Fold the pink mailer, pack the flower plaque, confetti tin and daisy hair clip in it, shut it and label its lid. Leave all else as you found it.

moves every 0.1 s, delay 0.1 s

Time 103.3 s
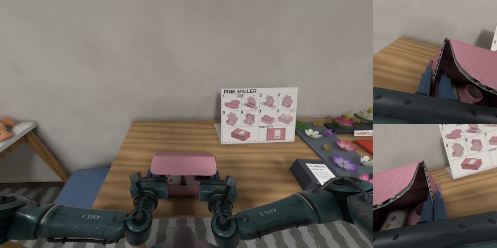C537 R528609331501519598600504498002e599580286 L475610334501519598600499499020e401583275

L499492487
L498488479
L497485473501500500500
L494485472e492499493
L477492486500500499500e478486488
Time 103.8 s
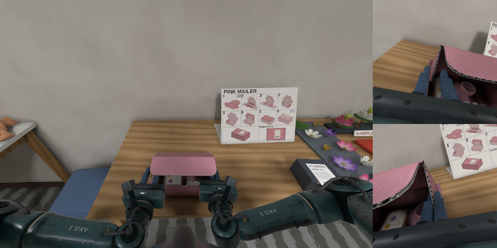C537 R528610331501518598600504498002e599580286 L474604323502518598600499498022e399583272

R500501500 L462499505496500498500e464471481
L463499521487502500500e462458485
L472494528479505503500e470452492
L484490528476506505500e481455501
L494489525475506506500
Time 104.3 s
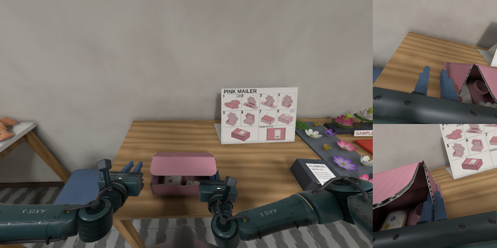C537 R528609331501518598600504498002e599580286 L457601330505540592600501494022e383566266

L499489522475507506538
L504486516475512509500
L508483508476519514500
L513480498478525516500
L516479490479529517500
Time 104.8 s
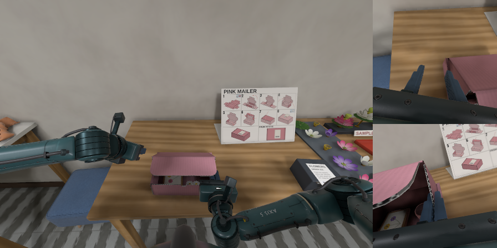C537 R528609331501518598600504498002e599580286 L459592339512577563594512468048e383548273

L518480487480530518500
L520481487481530518500
L527485487480531515500
R500501500499500500520 L535491487479532511500e541484533
R500501502499499499500 L544498489479532508500
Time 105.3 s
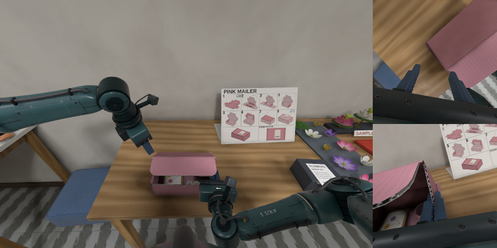C537 R528609331501518598600504498002e599580286 L472582333510597522554514417060e396535288

R500499505500499497500 L550504490478532505500
R501497503500500497500 L550509490478531504500
R500496497 L546513492480529503500
R500492488 L531520495487518502500
R500488480501500500500 L514527498496507501500
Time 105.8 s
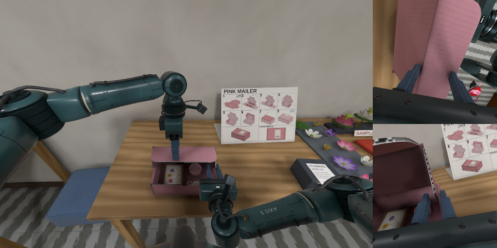C537 R528608330502519598600500498022e599579286 L497586327501598479501479402060e427535305

R499485473 L502521499500501500500
R502485470501500500500e505514484 L499509500
R522491484500500501500e527505472
R544500503497500503500
R541504520488498506500e550468472
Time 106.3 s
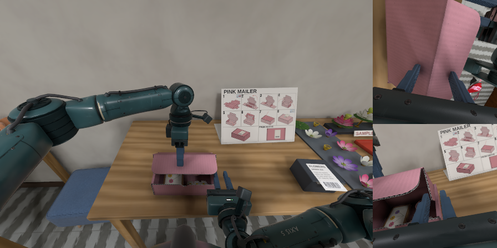C537 R535603320501519598600501499022e605583279 L499593327500597477498477403060e432540306

R524504529478496508500e537470477
R513504532473496509478e526471487
R507503532472495509500e515468500
R503502532473495509500e508469508
R501503531473495509500e502473513
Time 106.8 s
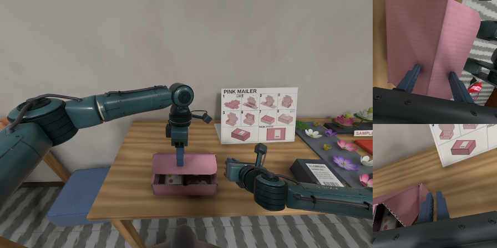C537 R545604336488558581599516503003e623566271 L499593327500597478498478403060e432540306

R500503531472495510500
R500502531472496510500e490489519
R494506530473494510500e482500523
R485512528474491511500e473504530 L500501501
R479514528475491511500e464508534
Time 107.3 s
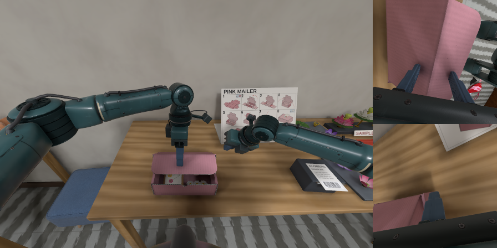C537 R543607353468586540594534500000e619557280 L499593327500597478499478403060e432540306

R475515524478491510500e459511532
R472515517482492510500e458510528
R472515514485493509500
R471515513486493508500
R460517506488493507500
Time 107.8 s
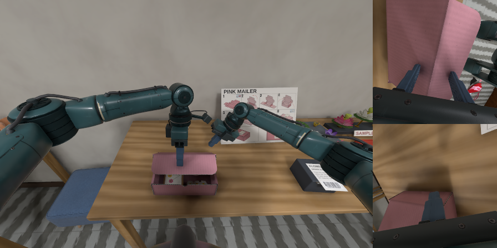C537 R528615364449586500586551500000e596562297 L499593327499597478499478403060e432540306

R446518497490494506500
R447515489494496503500
R459510487
R478505489
R492501493
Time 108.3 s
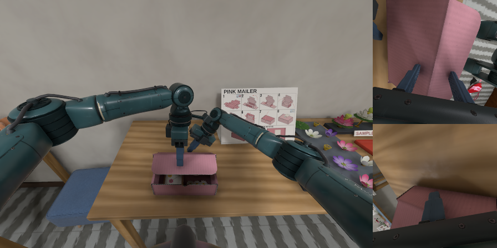C537 R503622360443581485582557500000e572567304 L499593327500597478499478403060e432540306

hold
hold
R501501500
hold
hold
hold
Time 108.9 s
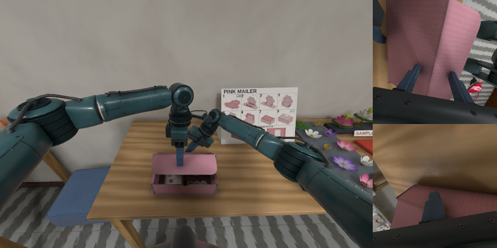C537 R503622359443581485582557499000e573568303 L499593327500597478499478403060e432540306

L500503498504499500500
L501506496509498500500
L501509496513499500500e490496498
L500511499515500500500e490496498
L500512501515500499500e491498498
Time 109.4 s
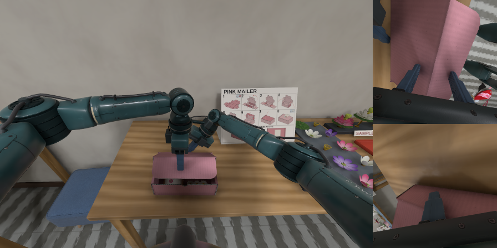C537 R503622359443581485582557499000e573568303 L499596326500600493500493400060e429539305

L500513502513500499500
L499512505510500500500
L499511507506500501500
L500509508
L500509508
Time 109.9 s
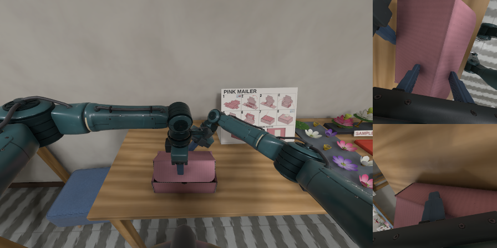C537 R503622359443581485582557499000e573568303 L499602328500599511500511401060e426539305

L500509508499500500500
L500509507
L500510505502500500500
L500510503504499500497
L500509501507499500500
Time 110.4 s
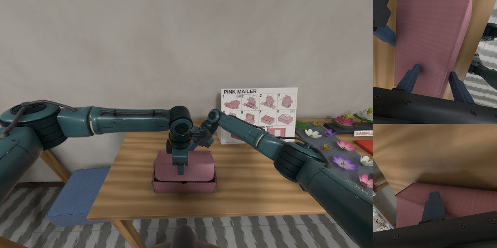C537 R503622360443581486582557499000e573568303 L499606330500599512500512401061e427542305

L500509499510500500500
L500510497511500500500
L499509496511500500500
L499508497510500500500
L499507497507500500514
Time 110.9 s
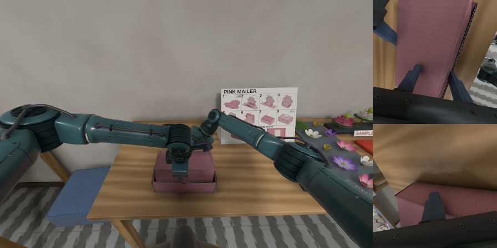C537 R503622359443581486582557499000e573568303 L499610328500595530500530405058e426543304

L500504496497500500500e500500500
L500501494487500500518e500498500
L500499493482500500500
L501498492481500500503
L501501491482500500500
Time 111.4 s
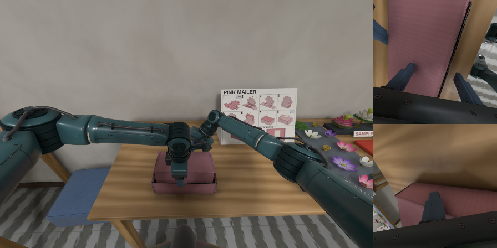C537 R503623359443581485582557499000e572568303 L499612326500599515501515401084e426544304

L501503493484501500500
L500507494488501500500
L500509495493500500500
L500511496496500501500
L500510497
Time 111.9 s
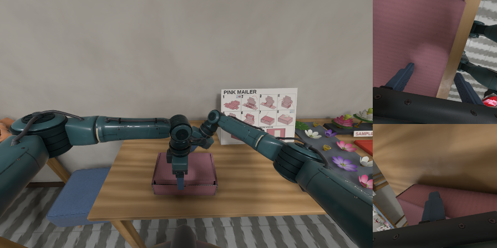C537 R503623359443581485582557499000e572568303 L499614323501600494500494400084e428548304

L500509498
L500509498
L500508499
L500507499
hold
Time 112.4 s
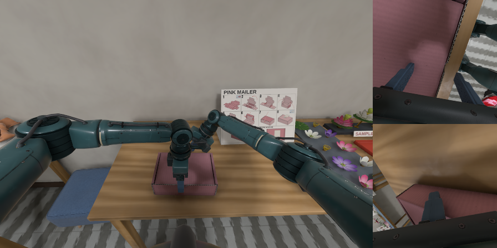C537 R503623359443581485582557499000e572568303 L499618323500600494500494400084e429550304

hold
R511487507 L499488500
R522474512501501499500 L498473501498499500460
R529473508508503497500 L496473505498492499460
R530480499514504494500 L493483508497486498460
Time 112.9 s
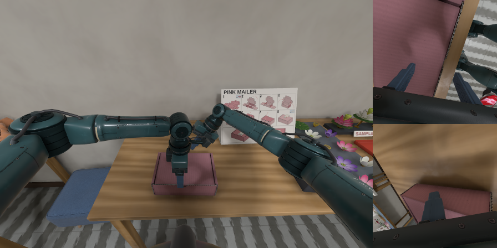C537 R509616362444582488583556500000e575565303 L499611323500600493502493400075e428547304

R531483496516505492500 L492489510497483497460
R536482495520506490500 L490492513497478497460
R544479491524507488500e555482474 L486496517496472496460
R549478486526508487540 L485498519495467495460
R550479481527508487540 L483498521495465496465e482500493
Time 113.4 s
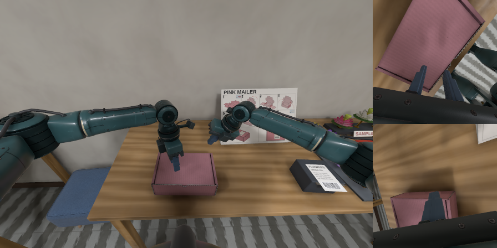C537 R531605359462588528592538508000e604559294 L493606330511599489543485411030e421546302

R551481477528508486540 L482498522495464496500e483499493
R551483474529508486538 L482498522495464495500
R550485473529508486500 L483498522495464495500
R550488473528509486500 L483499522495465496500
R549492476525505483500 L484498520496467496500
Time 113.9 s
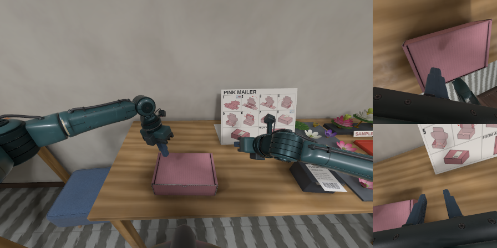C537 R559595346491564576599509504040e628554269 L483605343527596492588472461000e411548298

R550496483515495476500 L486499518496471496500
R551501487506488470500 L489499514497478497500e492497496
R552507484502485468500 L495500507499489498500e496498498
R552510476501484467500 L498499502500497500500
R552509467502485467500
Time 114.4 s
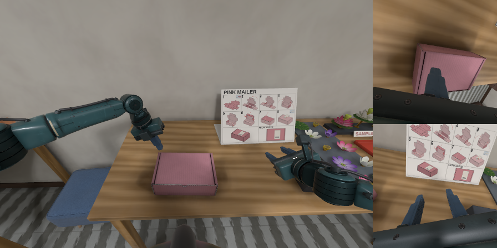C537 R587596336504547588589459518047e638545243 L477605350535594500594465499000e406549295

R552510460501485467500
R550509454501485468500e493466450
R550508453501486469500e489473451
R550508459501486469500
R548509467501485469500
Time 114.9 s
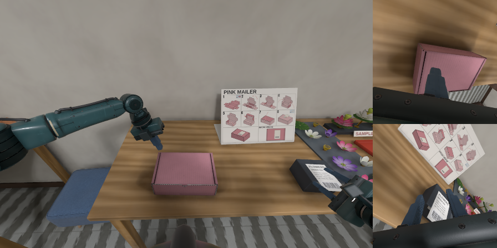C537 R616600313506541591541416535047e636527215 L477604350534594500594466499000e406548295

R541509475501487473500
R530506482501491480500
R515502491500495490500
R504500498
hold
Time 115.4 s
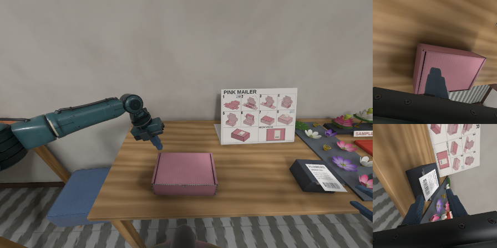C537 R632604303504538593502407538047e633523207 L477604350534594500594466499000e406548295

hold
R501507506
R503514513
R505517517
R505518519
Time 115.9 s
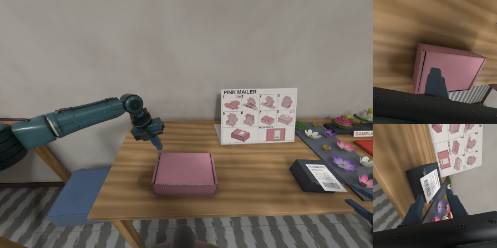C537 R633608307504537593502407537047e634525210 L477604349534594500594466499000e406548295

R504516520
R503513521
R502509518
R501506512500500500460
R501503506501500500460
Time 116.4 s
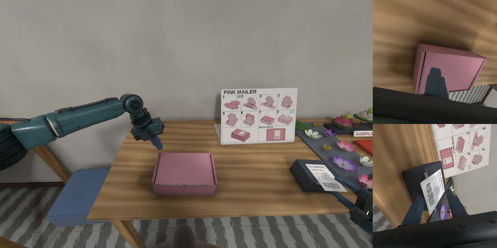C537 R635615317504537593502407537047e638533221 L477604349534594500594466499000e406548295

R500500502500500500460
R500500500500500500463
hold
hold
hold
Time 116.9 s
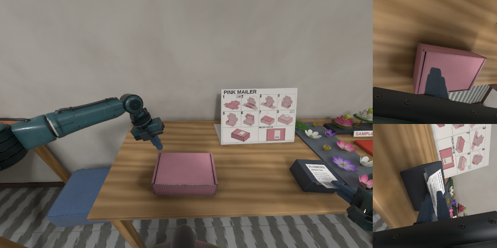C537 R635615318504537593502407537005e638534223 L477604350534594500594466499000e406548295

hold
hold
R500497500
R500493500
R500488500
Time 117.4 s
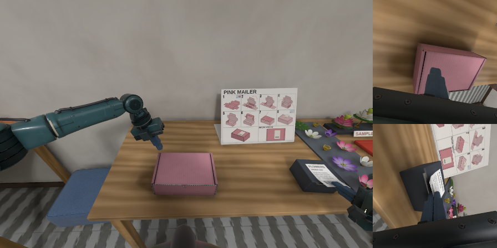C537 R635614318504537593502407537000e638534222 L477604349534594500594466499000e406548295

R500483499
R500476497
R499472497
R499469497e492489475
R500470497
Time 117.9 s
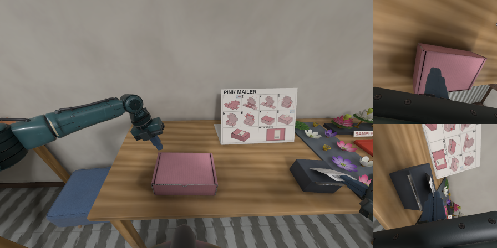C537 R635602317504537593502407537000e636528214 L477604350534594500594466499000e406548295

R500482497500500500500
hold
R500500501
hold
R497499501
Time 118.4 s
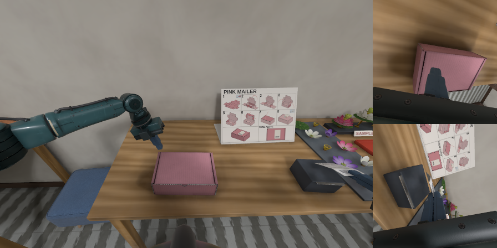C537 R635595316504537593502407537000e634525208 L477604349534594500594466499000e406548295

R483497503501500500500
R466495505
R454493506501500500500
R447492509502499500500
R444492523502499499500
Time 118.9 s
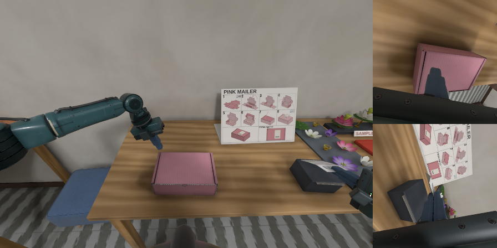C537 R619593318504535593502406535000e635523212 L477604350534594500594466499000e406548295

R444493538502499499500
R444495543502499500500
R444496541
R443497534502500500500
R443499526502499500500e488540556
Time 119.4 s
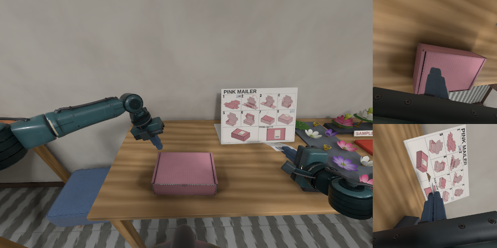C537 R587589337503532595501405532000e639541236 L477604350534594500594466499000e406548295

R442500517502499500500e482537553
R442499510e476536550
R443502503502499500500e471536545
R443503497e466535542
R443506488502499500500e461536537
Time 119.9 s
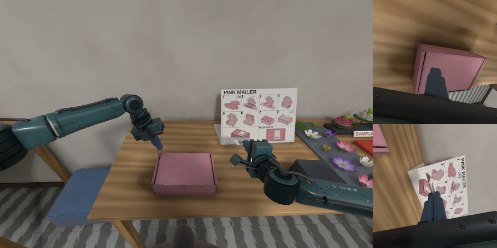C537 R556590343502529596501404529000e627563265 L477604350534594500594466499000e406548295

R442509479502499500500e456537531
R443512469502499500500e451539524
R444515464502500500500e447540518
R445516478502500500500e445534515
R448516497502499500500e448524513
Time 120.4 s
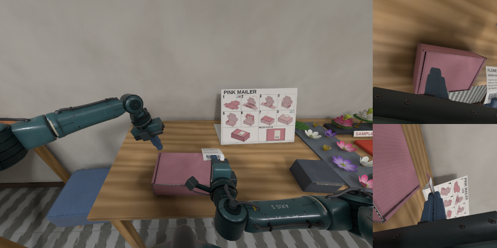C537 R524596329501526597501403526000e602584281 L477604350534594500594466499000e406548295

R455514504502499500500e457516510
R466512504 L502501500
R482514502 L512501499
R495517500 L523503499
R500517498 L531505499
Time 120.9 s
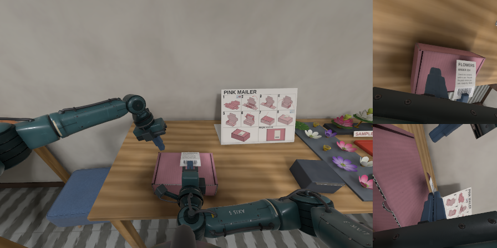C537 R506604330501524597500403524000e581593284 L480605349534594500594466499000e408549296

R500515496 L536505499e522501510
R500513495 L537505498e525499511
R501511496 L537505499
R501509498 L535509499
R500506499 L531514499
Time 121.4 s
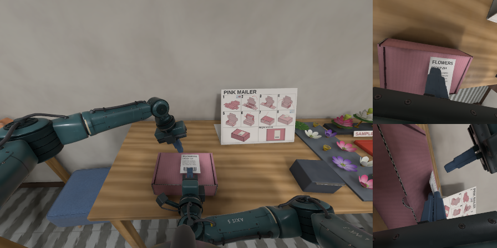C537 R506612328501524597500403524000e581595282 L500608349534594499594466499000e421550302

L519518499
R500501500 L506520500
L500518500
L500513500
L500507500
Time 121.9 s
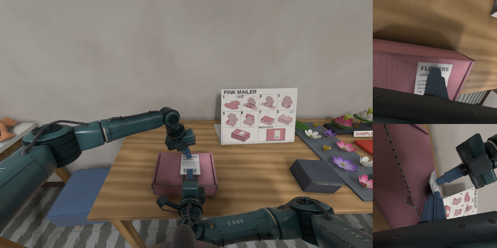C537 R506613328501524597500403524000e581596281 L507617349534594499594466499000e429555303

L500505500500499500500
hold
hold
R500497500500500500513
R500495499
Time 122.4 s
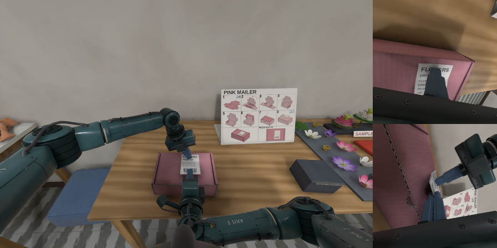C537 R507613328501524597500403524001e581596281 L507617349534594500594466500000e429556303

R500496496
R500497492
R500496481
R504494476
R518493482500499500500e519504486
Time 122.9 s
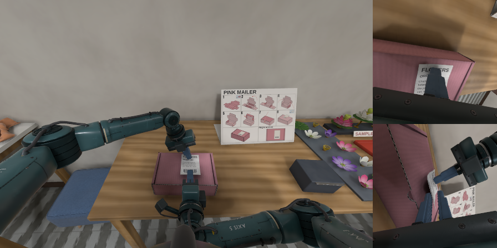C537 R507610323500524597500403524013e581597280 L507617349534594500594466500000e429556304

R534494493500498500500 L500503499
R542496504500496500500 L500496497
R544497512500494500500 L500489492
R544497514500494500500 L499489482e487491498
R543497514500493500500 L499494474
